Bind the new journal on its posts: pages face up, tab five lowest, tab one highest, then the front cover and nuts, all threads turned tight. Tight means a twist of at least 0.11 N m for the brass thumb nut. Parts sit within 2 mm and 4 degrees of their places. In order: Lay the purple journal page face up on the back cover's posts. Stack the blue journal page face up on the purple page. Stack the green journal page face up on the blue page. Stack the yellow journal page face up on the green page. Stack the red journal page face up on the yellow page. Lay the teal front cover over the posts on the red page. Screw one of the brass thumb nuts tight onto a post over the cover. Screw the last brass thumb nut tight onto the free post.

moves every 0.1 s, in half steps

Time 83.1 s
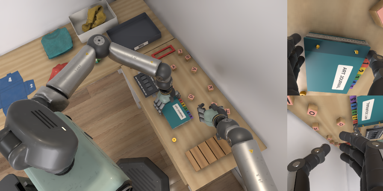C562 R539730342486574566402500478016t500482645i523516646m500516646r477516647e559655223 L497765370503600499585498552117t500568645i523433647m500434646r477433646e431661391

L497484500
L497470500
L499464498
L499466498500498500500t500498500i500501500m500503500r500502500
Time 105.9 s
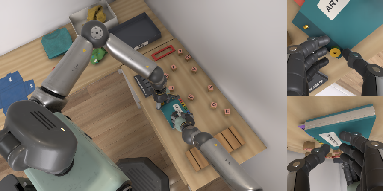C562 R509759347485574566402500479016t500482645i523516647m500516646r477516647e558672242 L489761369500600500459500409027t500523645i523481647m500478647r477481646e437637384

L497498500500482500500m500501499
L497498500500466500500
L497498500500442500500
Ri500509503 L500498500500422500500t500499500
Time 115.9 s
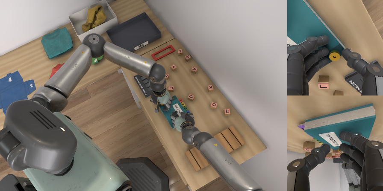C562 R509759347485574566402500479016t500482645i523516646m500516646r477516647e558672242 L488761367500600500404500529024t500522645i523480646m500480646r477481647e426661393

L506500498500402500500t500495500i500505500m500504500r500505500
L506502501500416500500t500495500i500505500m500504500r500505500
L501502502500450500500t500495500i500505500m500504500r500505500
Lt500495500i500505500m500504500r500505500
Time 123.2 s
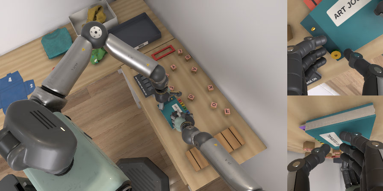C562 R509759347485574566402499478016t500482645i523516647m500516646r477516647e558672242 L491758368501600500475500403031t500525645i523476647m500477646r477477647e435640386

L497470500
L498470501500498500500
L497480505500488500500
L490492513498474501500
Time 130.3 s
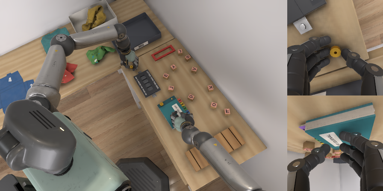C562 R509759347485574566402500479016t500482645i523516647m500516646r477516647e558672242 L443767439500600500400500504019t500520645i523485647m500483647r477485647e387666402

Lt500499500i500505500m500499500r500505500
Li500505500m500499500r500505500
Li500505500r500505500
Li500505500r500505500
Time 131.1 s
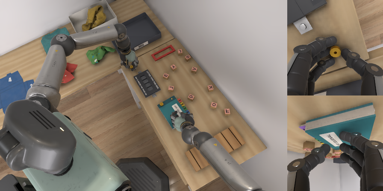C562 R509759347485574566402500479016t500482645i523516647m500516646r477516647e558672242 L444767439500600500400500504018t500519645i523494646m500483647r477494646e387666402

Li500501499
Lt500493498m500505499
Lt500495498
Lm500505499
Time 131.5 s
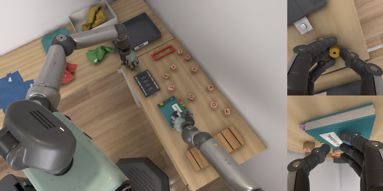C562 R509759347485574566402500479016t500482645i523516647m500516646r477516647e558672242 L444767439501600500400501504017t500517644i523495646m500483646r477495645e387666402

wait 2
L499498498
L499492498
L500478497
L502464496t500496499m500507498
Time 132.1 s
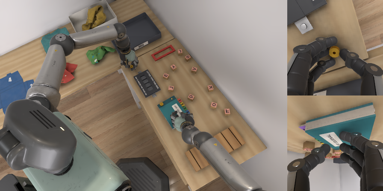C562 R509759347485574565402500479016t500482645i523516647m500516646r477516647e558672242 L444766439501600500400501504017t500517644i523495646m500482647r477495645e386665402

Ri500507503 L513454487500496500500
L526452475500490500500e511470504
L545460457500480500500e525462503
L561470442498474501500e541468501
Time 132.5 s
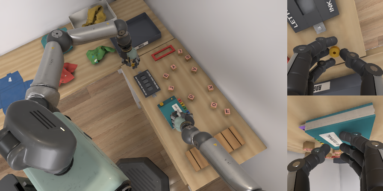C562 R509759347485574565402500479016t500482645i523516646m500516646r477516647e558672242 L449756434501600500400501496017t500517644i523495646m500482647r477495645e387658403

L568478434500472503500e552478497
L569482433500470500500e549478497
L571484431500470500500e556482494
L569488430500470500500e559484491
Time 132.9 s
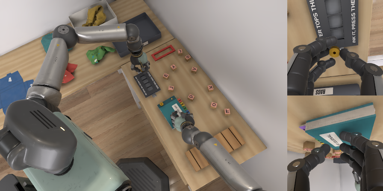C562 R509759347485574566402500479016t500482645i523516646m500516646r477516647e558672242 L464752419500600500403500474017t500517644i523495646m500482647r477495645e398653402

L572490430500468500500e561490490
L572492430500468500500e567494485
L572496430499468498500e569492481
L572498430499468498500e571496477
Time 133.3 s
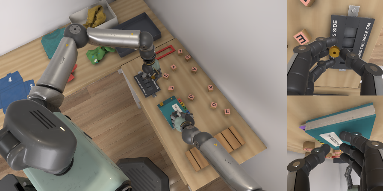C562 R509759347485574566402500479016t500482645i523516647m500516646r477516647e558672242 L480750404500600500412500452017t500517644i523495646m500482647r477495645e412651399

L569500433500470500500
L569502433500470500500
L568506434500470500500
L564512436502472499500
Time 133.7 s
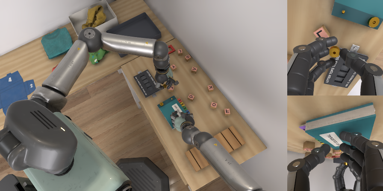C562 R509759347485574566402500479016t500482645i523516647m500516646r477516647e558672242 L496751389500600500426500433017t500517644i523495646m500482647r477495645e427654393

L549518449502478499500
L534522466499484498500e538518477
L515518483499492498500e521510488
Ri500506502 L502512496
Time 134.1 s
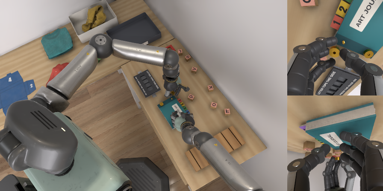C562 R509759347485574566402499479016t500482645i523517647m500516646r477516647e558672242 L504755381500600500435500424017t500517644i523495646m500482647r477495645e436657388

L498506501
L498504501
Ri500505503
hold
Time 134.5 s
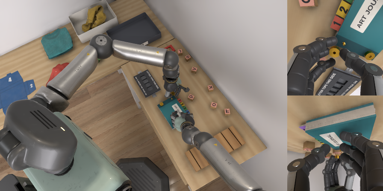C562 R509759347485574566402500479016t500482645i523517646m500516646r477516647e558672242 L504757381501600500435500424017t500517644i523495646m500482647r477495645e436658388

hold
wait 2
L496498501
hold
hold
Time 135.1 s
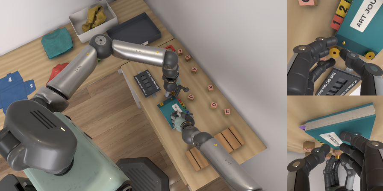C562 R509759347485574566402500479016t500482645i523516646m500516646r477516647e558672242 L504756381501600500435500424017t500517644i523495646m500482647r477495645e435658388

L500500500
hold
Lm500508497
L496500495501496502500
L495500491503492500500
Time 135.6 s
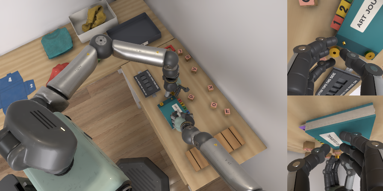C562 R509759347485574566402500479016t500482645i523516646m500516646r477516647e558672242 L504757381501600500435500424017t500517644i523495646m500483647r477495645e436658388

L495502484503486498500
L494504479505480496500
Ri500505503 L492506481504482499500
L493506485503486500500
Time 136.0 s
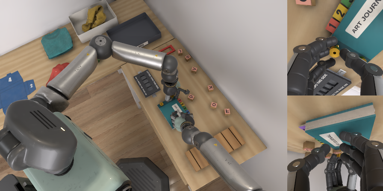C562 R509759347485574566402500479016t500482645i523516647m500516646r477516647e558672242 L503758377501600503446504416017t500517645i523495646m500483647r477495645e435660388

L497508492
L498510497
L498510501
L498510501
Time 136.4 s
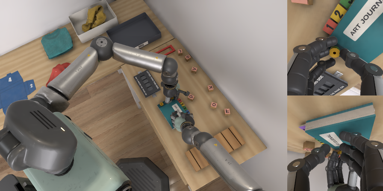C562 R509759347485574566402499479016t500482645i523516647m500516646r477516647e558672242 L502760376501600504448504415017t500517645i523495646m500483647r477495645e435661388

L499508498
L499506498
hold
hold
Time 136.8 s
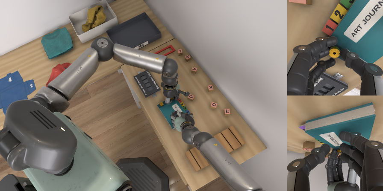C562 R509759347485574566402499479016t500482645i523516647m500516646r477516647e558672242 L502761376501600504448504415017t500517644i523495646m500482647r477495645e435662388

Lt500498499i500499500m500506498
Lt500499500m500505499r500499501
L500500500500502500500
L500500500500516500500t500498500
L498500501498534501500
L498500501497558502500e508482497
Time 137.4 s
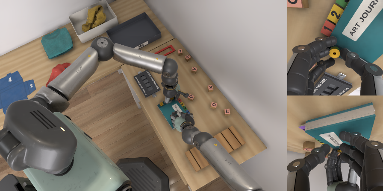C562 R509759347485574566402500479016t500482645i523516647m500516646r477516647e558672242 L502761376501600503438503422017t500518645i523494646m500483647r477494646e435662388

Ri500506502 L498500501495578504500m500505498
L498498501495596504500
L497498502497608502500t500496499i500501500m500505498r500501500e509476493
L497498502498612501500
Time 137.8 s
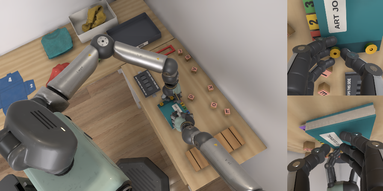C562 R509759347485574566402499479016t500482645i523517646m500516646r477516647e558672242 L502761376500600500402500480016t500518645i523494646m500484646r477494646e437656387

L497498502498614501500t500494498m500505499e514466489
L500498503500614500500i500502499m500506498r500502499
Ri500505503 L500498503500614500500t500493497m500507498
L500498503500616500500r500502499e514472486
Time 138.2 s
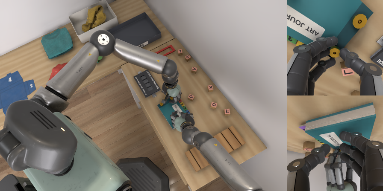C562 R509759347485574566402500479016t500482645i523516646m500516646r477516647e558672242 L502761376500600500421500562016t500517645i523495645m500483647r477496645e440649385

L500498503500616500500i500501500m500508498
L500498503500612500500
L501498502498614501500t500494498m500509497e507492492
L501498502498614501500e505504496
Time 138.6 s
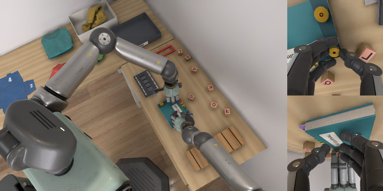C562 R509759347485574566402500479016t500482645i523516646m500516646r477516647e558672242 L502761377500600500497500600015t500516644i523496645m500483647r477497645e442645382

L501498502500612500500e502502499
L501498502500614500500r500501500e502502499
L500498500500614500500e502504499
L500498500500614500500e502504499
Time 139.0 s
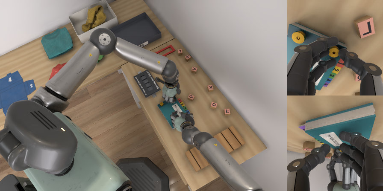C562 R509759347485574566402500479016t500482645i523516647m500516646r477516647e558672242 L502761377500600500574500568015t500515644i523496645m500482647r477497645e442645382

L500498500500616500500i500501500m500510497e503508500
L500498500500614500500e504506499
L500500500500612500500e505502496
L499498498500614500500m500511496e502506499
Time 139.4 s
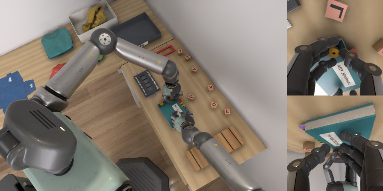C562 R509759347485574566402500479016t500482645i523516647m500516646r477516647e558672242 L503761376500600500600500498015t500515644i523497645m500482647r477497645e442645382

L499498498498616501500e502504499
L500500500498612501500e505500496
L499498498500616500500t500496499m500508498e502500499
L499498498500614500500t500499500m500502500
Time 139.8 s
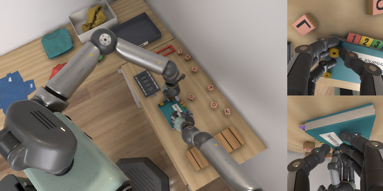C562 R509759347485574566402500479016t500482645i523516647m500516646r477516647e558672242 L503761376500600500554500416015t500516645i523497645m500483647r477497645e442645382

L499498498500612500500t500500499m500499500
L497498500500602500500t500500499i500499500r500499500
L497498500500584500500t500501500i500498500m500499500r500498500
L497498500498552501500t500501500m500499500
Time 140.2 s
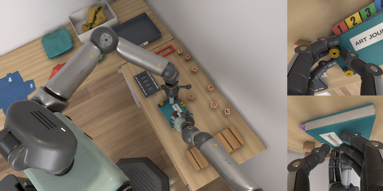C562 R509759347485574566402499479016t500482645i523516647m500516646r477516647e558672242 L503761376500600501482501402019t500517645i523497645m500481647r477497645e445640379

Lt500503500i500496500m500497500r500496500
L497500502t500507500i500490501m500494500r500490501
Lt500508500i500485501m500495499r500485501
Lt500505500i500487501m500498499r500487501
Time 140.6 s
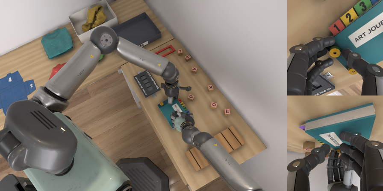C562 R509759347485574566402500479016t500482645i523516647m500516646r477516647e558672242 L503761376499600500474500403028t500523645i523488646m500477647r477488646e445639378

Lt500501500m500501499r500491501
L499500498500494500500t500499500i500496501m500502500
L499498498500478500500t500498500m500502500
L498496501500458500500
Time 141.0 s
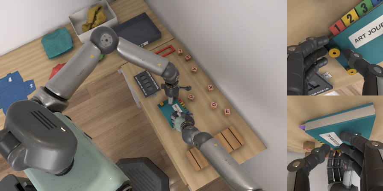C562 R509759347485574566402500479016t500482645i523516647m500516646r477516647e558672242 L503761376499600500481500402028t500524645i523480646m500478647r477480646e445640379

L498498501500436497500m500501500e485534522
L497500500502416499500
L497500500500400500500
L500500500500392500500
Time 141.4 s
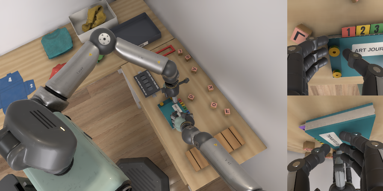C562 R509759347485574566402500479016t500482645i523516647m500516646r477516647e558672242 L503761376500600500541500409026t500523645i523479647m500479646r477480646e441646383

L498500501500386500500
L497500500502386499500
L497500502502386499500
L498500501500386500500
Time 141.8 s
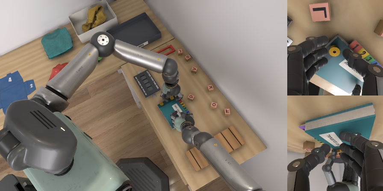C562 R509759347485574566402500479016t500482645i523516647m500516646r477516647e558672242 L503761376500600500596500472026t500523645i523479647m500479646r477479646e438654386

L497500500500386500500e497524505
L497500500500388500500
L499500498500386500500
L497500500500386500500e497524502
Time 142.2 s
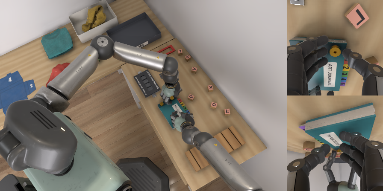C562 R509759347485574566402500479016t500482645i523516647m500516646r477516647e558672242 L503761376500600500583500555026t500523645i523479647m500479646r477479646e436660387

L497500500503388500500e503506498
L497498500503386500500e503502498
L499498498500386500500e506498498
L499500498500386500500e500502497
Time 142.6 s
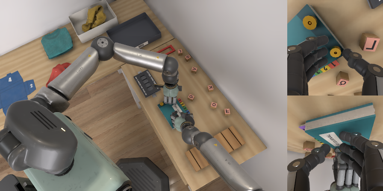C562 R509759347485574566402500479016t500482645i523516647m500516646r477516647e558672242 L502761376500600500512500599026t500523645i523479647m500479646r477479646e436661388

L500498500502386499500e503498498
L497500500502386499500e500504500
L498498501502384499500e504502499
L497500500500386500500e503498498
